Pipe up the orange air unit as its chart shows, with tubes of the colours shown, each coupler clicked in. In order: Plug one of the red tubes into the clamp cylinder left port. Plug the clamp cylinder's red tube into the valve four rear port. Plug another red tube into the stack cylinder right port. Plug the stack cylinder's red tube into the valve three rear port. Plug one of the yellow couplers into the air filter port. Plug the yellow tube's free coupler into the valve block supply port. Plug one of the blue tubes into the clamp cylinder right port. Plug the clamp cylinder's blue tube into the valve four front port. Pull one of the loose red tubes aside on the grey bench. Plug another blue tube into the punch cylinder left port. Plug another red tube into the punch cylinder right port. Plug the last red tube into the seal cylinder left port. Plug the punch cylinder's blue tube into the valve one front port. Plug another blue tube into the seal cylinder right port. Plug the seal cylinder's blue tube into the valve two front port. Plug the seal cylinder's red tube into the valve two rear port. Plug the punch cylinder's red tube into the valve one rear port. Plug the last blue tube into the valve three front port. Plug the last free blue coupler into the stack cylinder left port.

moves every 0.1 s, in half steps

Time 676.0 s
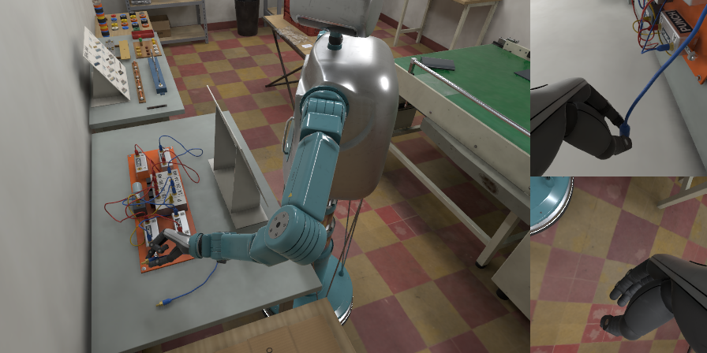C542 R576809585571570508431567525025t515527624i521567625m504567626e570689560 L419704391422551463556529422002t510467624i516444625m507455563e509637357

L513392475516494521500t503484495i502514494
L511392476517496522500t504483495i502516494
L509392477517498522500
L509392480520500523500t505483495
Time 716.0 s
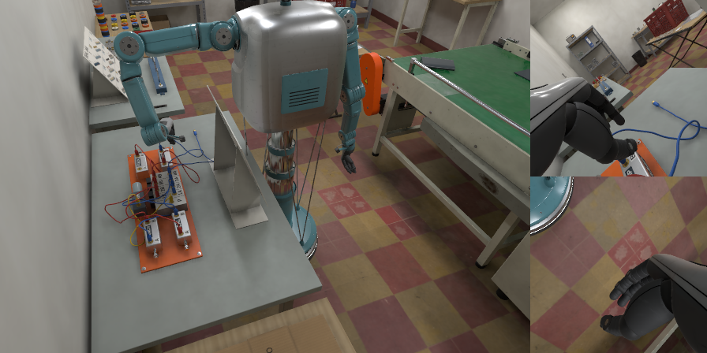C542 R615809603545570445484567572025t515527624i521567625m504567626e591689596 L406711540504592540511539409014t515474624i516433625m506457575e387617529

L506510546506534518500
L504510550506534516500
L504508554504534516500
L502508556504536516500
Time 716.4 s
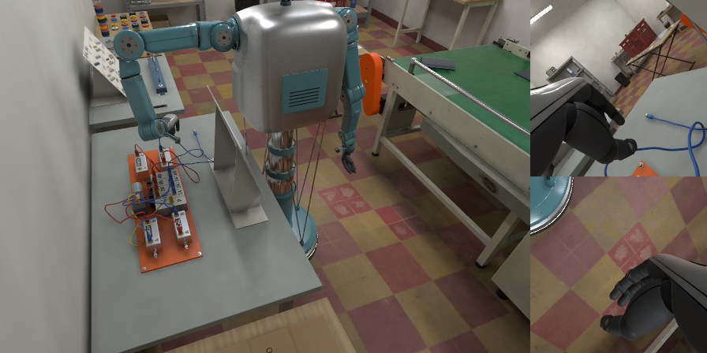C542 R615809603545570445484567572025t515527624i521567625m504567626e591689596 L406713551503590543483542411014t515474624i516433625m506457575e387615530

L500508560504536516500
L500510564504534516500
L500510570504534518500
L500510574504534518500
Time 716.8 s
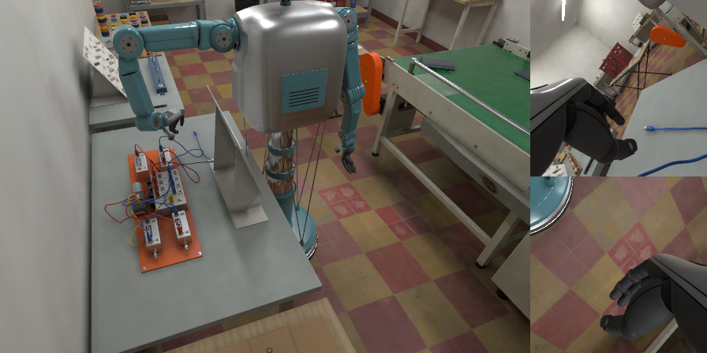C542 R615809604545570445484567572025t515527624i521567625m504567626e591689596 L406715565503589545455541420014t515474624i516433625m506457575e386612532

L498512578504532520500
L498514580504532520500
L500514582502532522500
L500514582502530522500
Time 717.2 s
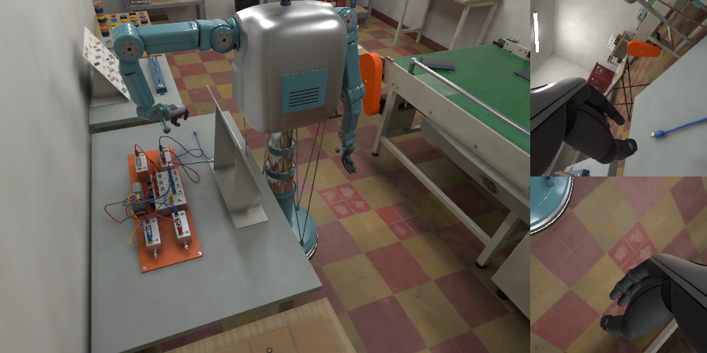C542 R615809604545570445484567572025t515527624i521567625m504567626e591689596 L406718582500589546432534435014t515474624i516433625m506457575e386613532

L500516578504530522500
L500518572504532520500
L502520564506532520500
L502522558508532518500
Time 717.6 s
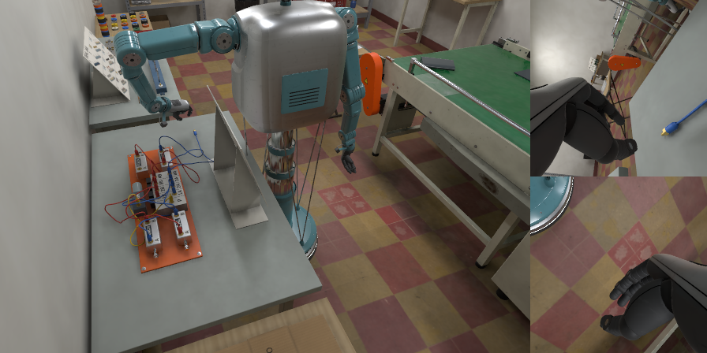C542 R615809604545570445484567572025t515527624i521567625m504567626e591689596 L406722597498586550415525454014t515474624i516433625m506457575e385620533

L506522548510534516500
L506524538512534516500
L508526528514534514500
L510530522514534512500
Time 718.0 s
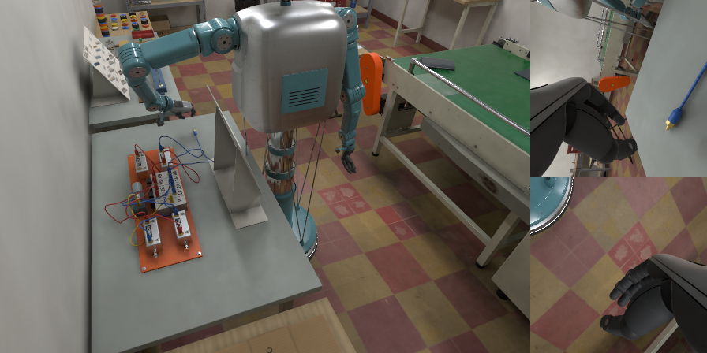C542 R615809604545570445484567572025t515527624i521567625m504567626e591689596 L408727605502581558404518478014t515474624i516433625m506457575e386630535

L516538514514532512500
L520548506514530514500
L522548500510522514500
L522542496506514512500
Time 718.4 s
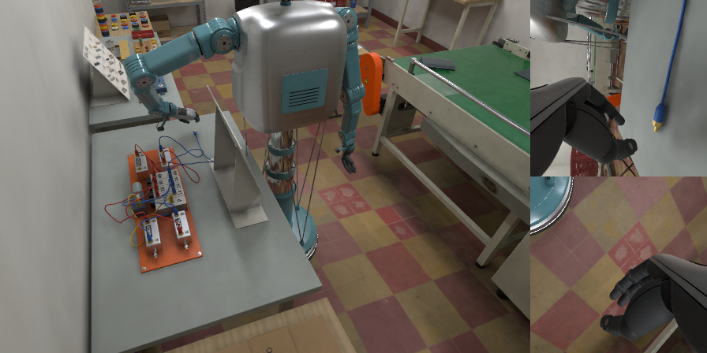C542 R615809604545570445484567572025t515527624i521567625m504567626e591689596 L412736606507577564401510498014t515474624i516433625m506457575e388641538

L514526496502508508500
hold
hold
hold
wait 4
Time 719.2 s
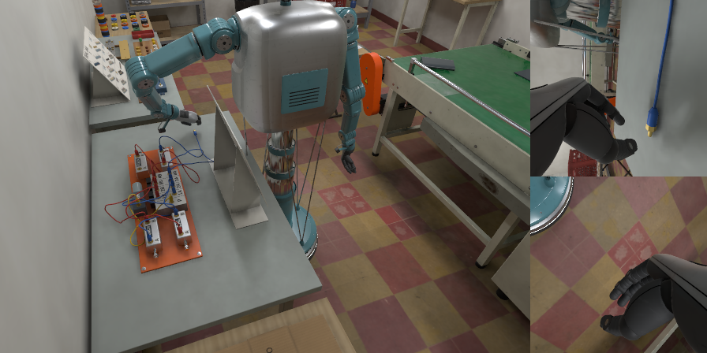C542 R615809603545570445484567572025t515527624i521567625m504567626e591689596 L413738606506576564400508500014t515474624i516433625m506457575e389643539

L500514500500490500500
L502530496500482500500
L504536486500484500500
L502532478
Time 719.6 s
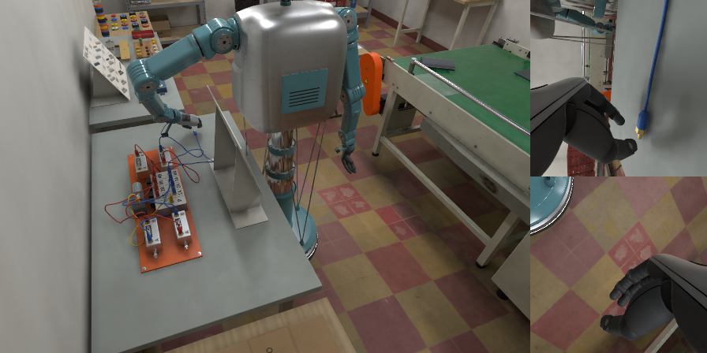C542 R615809604545570445484567572025t515527624i521567625m504567626e591689596 L413743605501576564401508492014t515474624i516433625m506457575e390646537

L502526480
L502518488t500498500i500501500
L500514496t500496500i500503500
L500512500i500503500
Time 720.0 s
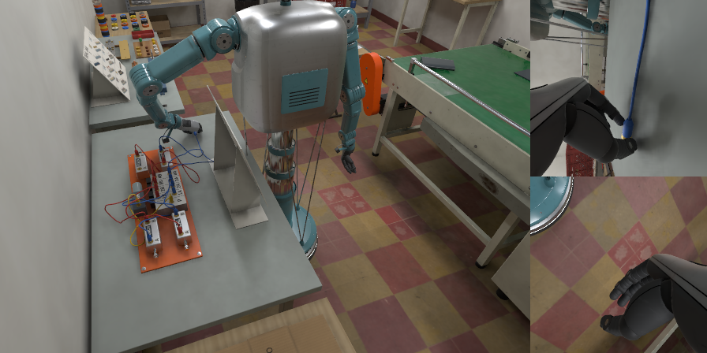C542 R615809603545570445484567572025t515527624i521567625m504567626e591689596 L414747602500576565401508491011t515472624i516434625m506457575e392649537

Lt501496500i500503500
Li500504500
L502504500500500500500t503497500
Lt503496500i500504500
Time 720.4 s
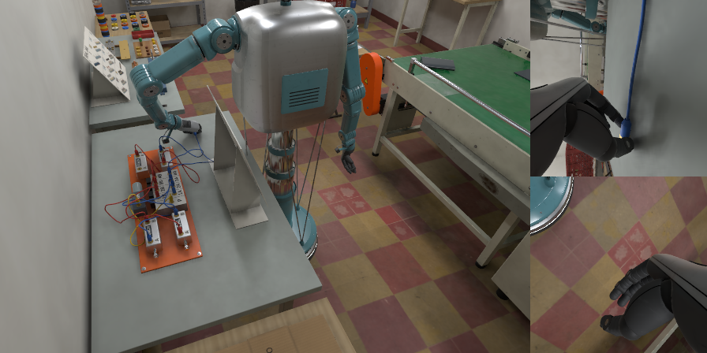C542 R615809603545570445484567572025t515527624i521567625m504567626e591689596 L413748602500576565401507491007t512470624i516438625m506457575e392649537

Li500504500
Lt503495500i500504500
L500498502t503495500i500505500
L500488506t503497499i500502499
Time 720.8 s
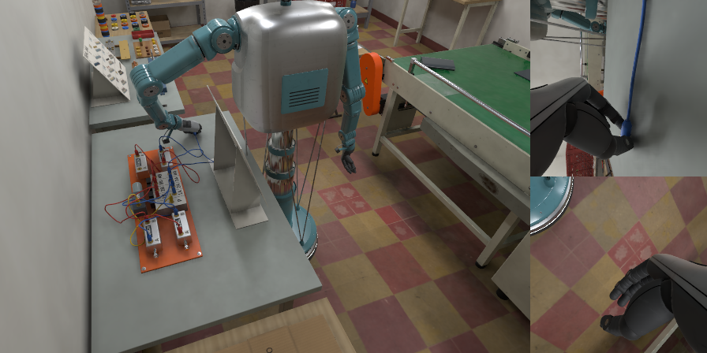C542 R615809604545570445484567572025t515527624i521567625m504567626e591689596 L414748602500576565401507491003t513468625i516441626m506457575e392649537

L498474518t503492498i501508497m500500498
L496460530t501490497i502511496m500500497
L496450534t501495499i501505499m500500497
L498446526t500497499i500502499m500500497
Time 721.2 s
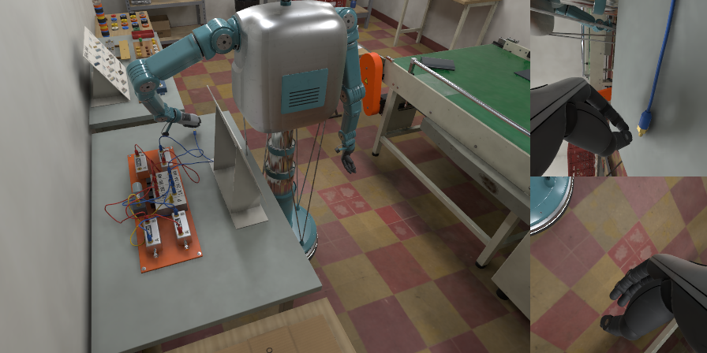C542 R615809603545570445484567572025t515527624i521567625m504567626e591689596 L413740607500576565401507491000t515461623i517449623m506457572e389644538

L500452516t500501501i499498502m500500502
L500462508t500500501m500500503
L500480504i500500502
Lt500498501i500503500
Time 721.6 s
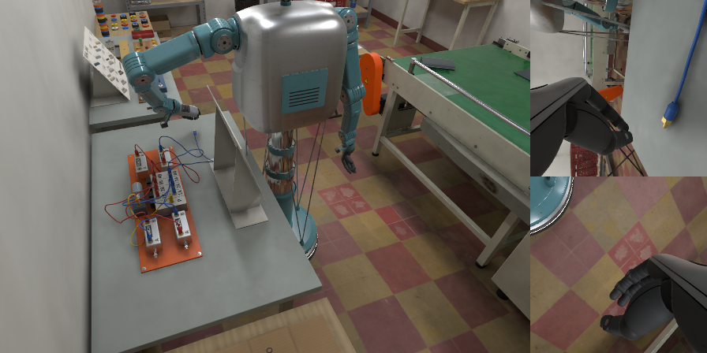C542 R615809603545570445484567572025t515527624i521567625m504567626e591689596 L413732609500576565401507491000t515461624i516446626m506457574e387638537

L500500500t500497501
Lt500496500
Lt500496498i501506498
L500504500t501494498i502508498m500500499
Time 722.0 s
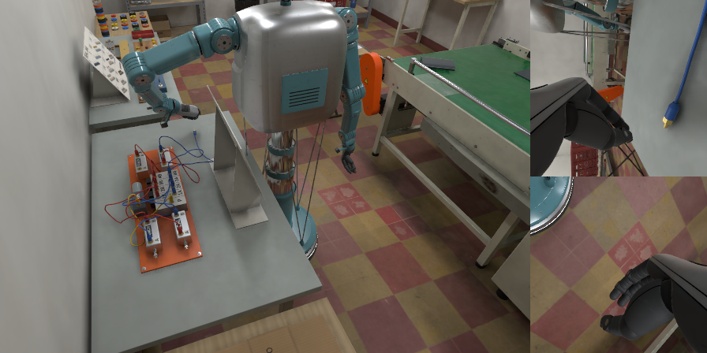C542 R615809604545570445484567572025t515527624i521567625m504567626e591689596 L413732609500576565401508491000t515459625i516448626m506457574e387638537

L500516498t500500499i500502499
L500530494t500508500i499491500m500500501
L500536490t500513500i498485500m500500501
L500536488
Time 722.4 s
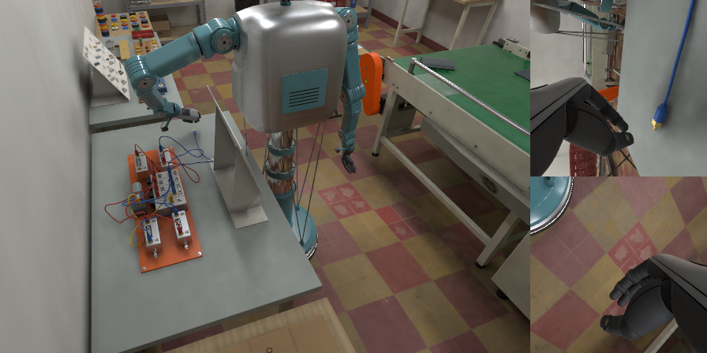C542 R615809604545570445484567572025t515527624i521567625m504567626e591689596 L413738608500576565401508491002t515466624i516442625m506456574e389642538

L500534486
L502532484
L502530478
L504526476i500499500
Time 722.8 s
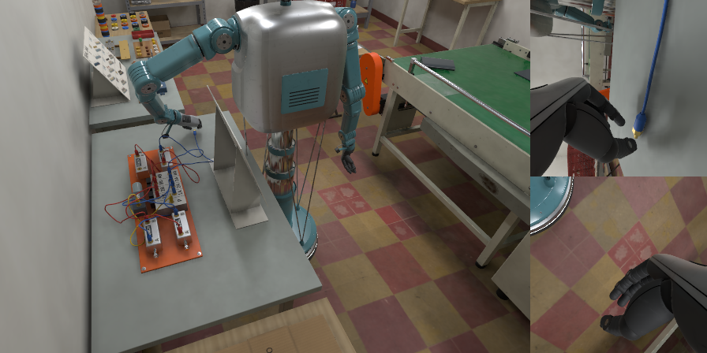C542 R615809604545570445484567572025t515527624i521567625m504567626e591689596 L413744605500576565401508491012t515473624i515434626m506456574e391647537

L502518484
L500514492t500496500i500504500
L500510498t500495500i500505500
L500508500t500495500i500506500
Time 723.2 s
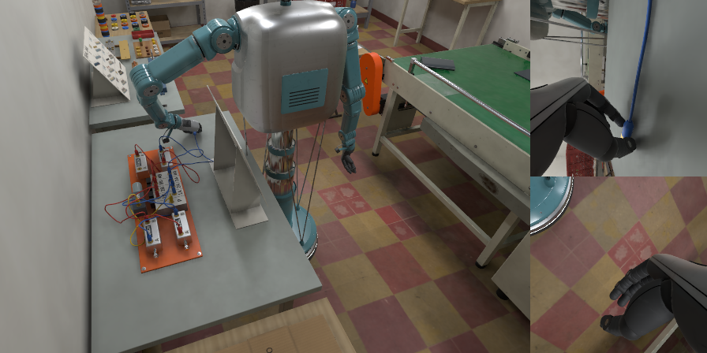C542 R615809603545570445484567572025t515527624i521567625m504567626e591689596 L413748602500576565401508491009t514470624i515437626m506456574e392649537

L500506500t501495500i501506500
Lt502495500i501506500
Lt502495500i500506500
Lt503497499i500503499
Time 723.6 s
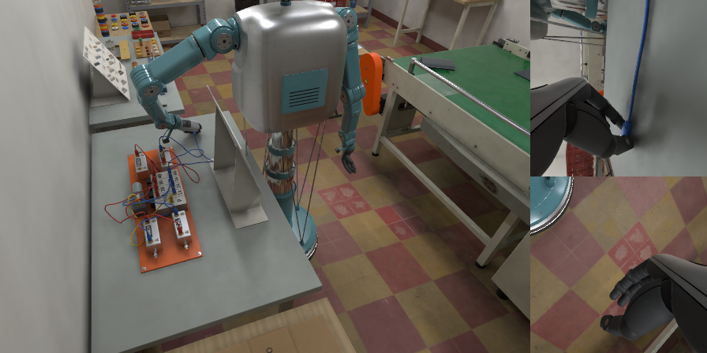C542 R615809603545570445484567572025t515527624i521567625m504567626e591689596 L413748602500576565401507491003t513468625i516442626m506456574e392650537

Lt503494498i501506497m500500499
L500504502t504490497i502510496m500500497
L502500512t504488496i502510496
L502498522502502498500t503489497m500500497
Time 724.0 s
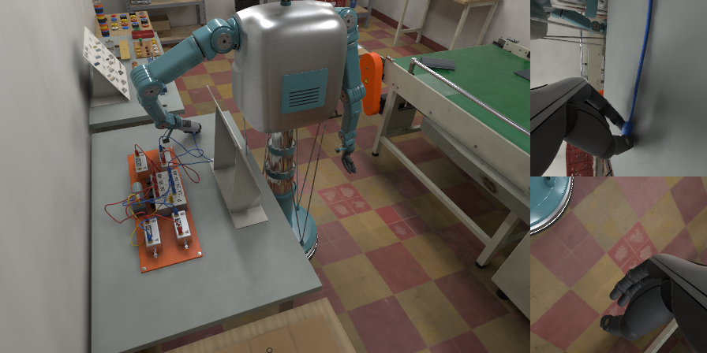C542 R615809603545570445484567572025t515527624i521567625m504567626e591689596 L413748603500576565401507491002t513467624i516443625m506456572e392650537

L502498534508506498500m500500497
L502500536514508496500t502492498i501506498m500500497
L500502530516508496500t501495499i500504499m500500497
L500504522514508496500m500500497
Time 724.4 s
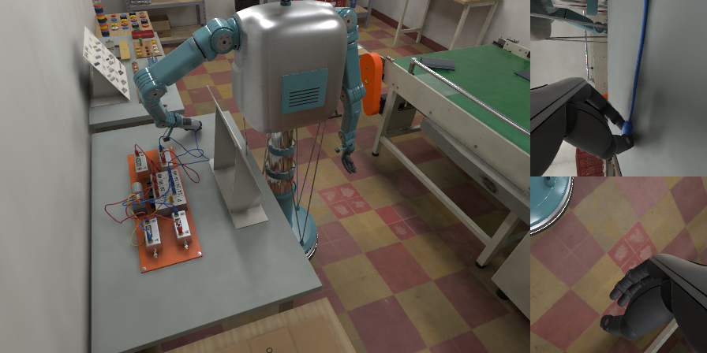C542 R615809604545570445484567572025t515527624i521567625m504567626e591689596 L414748610505571571401510496002t514467624i516443625m506456568e394654540

L500504512
L500508504504502500500
L500508500
L500508500i501506498
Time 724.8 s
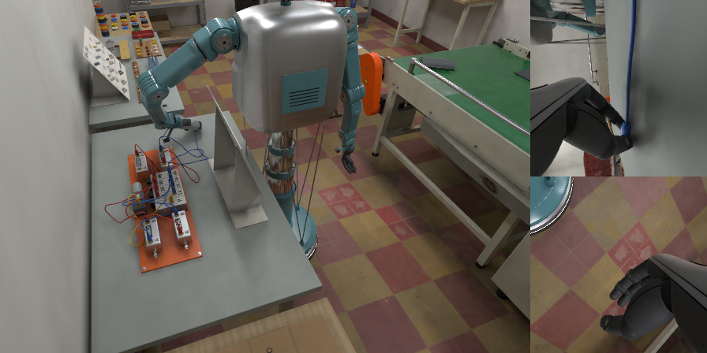C542 R615809603545570445484567572025t515527624i521567625m504567626e591689596 L414748612507567574401511499002t512467624i516442625m506456567e395657542

L500508500498500500500t504493498i501507498m500500499
Lt504492498i501508497m500499498
Lt504491498i501509497
Lt505490498i502510497m500499498
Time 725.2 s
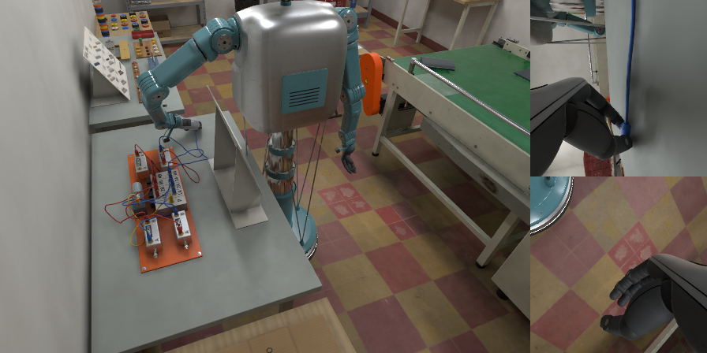C542 R615809603545570445484567572025t515527624i521567625m504567626e591689596 L414748612507567574401511500002t512466624i516442625m506455565e395657542

Lt505490497m500500498
Lt505486496i502514495
Lt505485495i503515494
L500502500t505485495i503516494
L500496500
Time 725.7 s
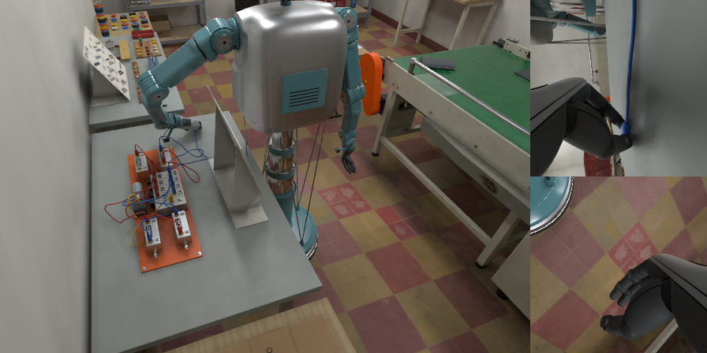C542 R615809603545570445484567572025t515527624i521567625m504567626e591689596 L414748612507567574401511500001t512466624i517443625m506455563e395657542

L500482498
L500464498t504487496i502513495
L500452500t503492498i501508497m500500499
L500444500t502493498i500507498
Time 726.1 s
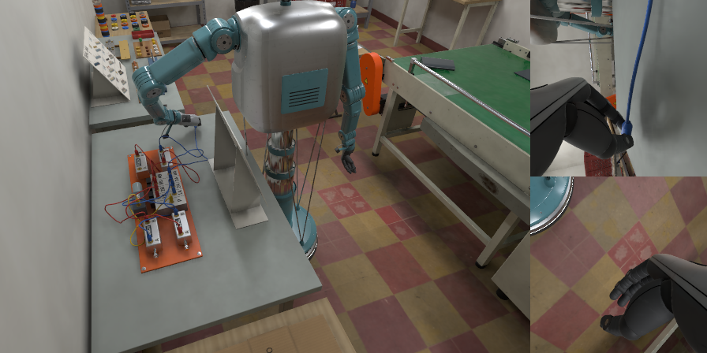C542 R615809603545570445484567572025t515527624i521567625m504567626e591689596 L414742612507568573401511499002t514466624i517443625m506455563e392651540

L500448500m500500501
L500458500m500500501
L500476500
L500490500
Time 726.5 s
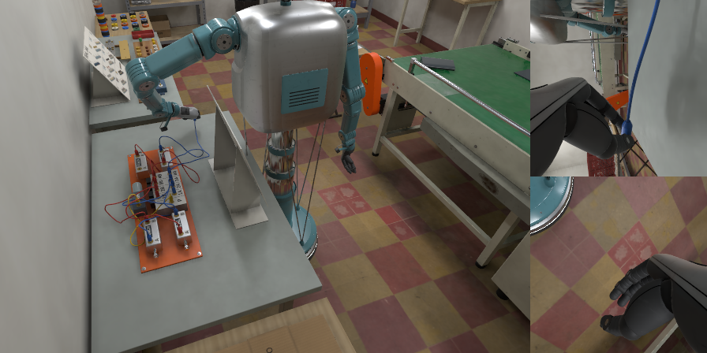C542 R615809603545570445484567572025t515527624i521567625m504567626e591689596 L414733612507568573401511499003t514467624i516442626m507455563e389644537

hold
hold
hold
hold
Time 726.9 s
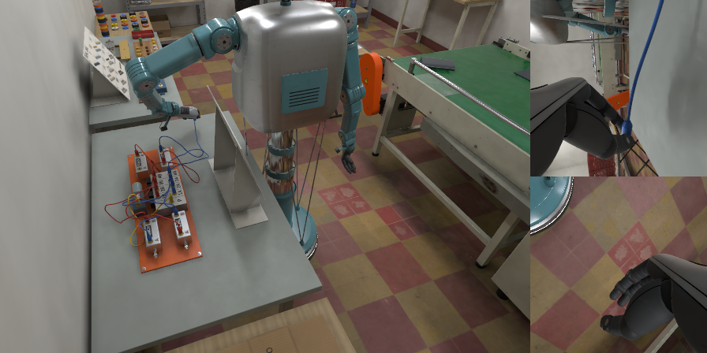C542 R615809604545570445484567572025t515527624i521567625m504567626e591689596 L414733612507568573401511499003t514467624i516442626m507455563e389644537

hold
L498476488496506496500
L494452474492510490500
L492434462484502486500
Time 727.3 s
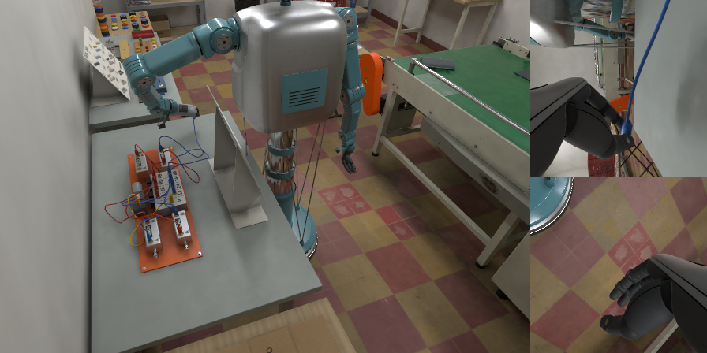C542 R615809604545570445484567572025t515527624i521567625m504567626e591689596 L414728609512569571401514503003t514467624i516442626m507455563e388639537

L494428456476490482500t500491498i501509497
L494430456474480482500t500490497i502511496
L494438460476476482500t501488496i502513495
L494448462482472482500t502486496i503514495m500500499
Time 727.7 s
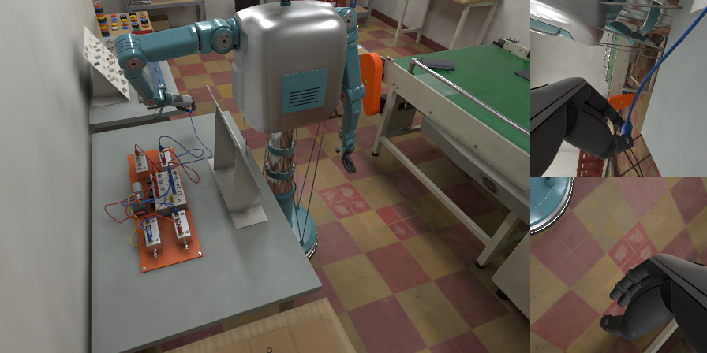C542 R615809603545570445484567572025t515527624i521567625m504567626e591689596 L412714600513579559404525487002t513467624i516443625m507455563e385620534

L494454464486470482500t502484495i502514495
L494460466490470480500t502486496i502513496
L492464466492468480500t502488497i501511496
L492470468494468478500t502493498i501507497
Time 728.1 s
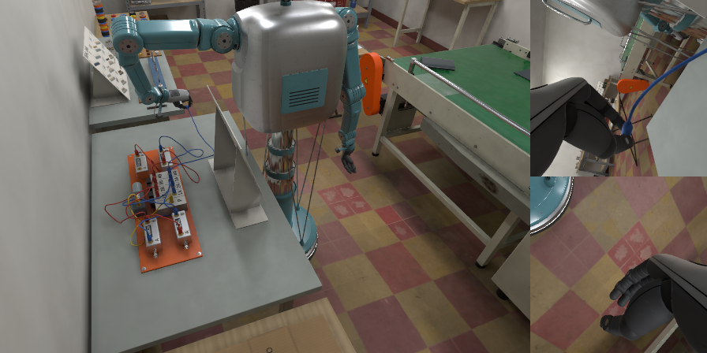C542 R615809604545570445484567572025t515527624i521567625m504567626e591689596 L411706592511583555414536464002t512466624i516443626m507455562e386608534

L494472468496470478500t502492498i501508497
L492476470496470478500t502492498i501507498m500500501
L492476470496470478500
L492478468498470476500i501507498
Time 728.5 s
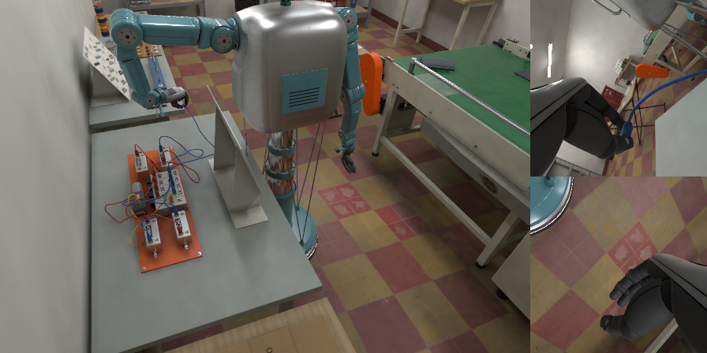C542 R615809603545570445484567572025t515527624i521567625m504567626e591689596 L409700585512583555431547445003t513467624i516443626m507455563e387602533

L492478468498470476500
L490480468498470476500
L490480468498470474500
L490482468498470474500
